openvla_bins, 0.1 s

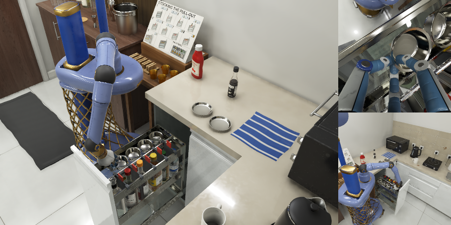R -294 286 1584, 25 55 80, 94 6 -33, 2, tips 0 -10 146, 10 5 148, -6 2 146. Base. Camera 1480, 1 -76 -65

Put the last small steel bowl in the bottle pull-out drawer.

128 128 128 128 128 128 10 128 127 128 129 129 128 127 128 128 128 128 128
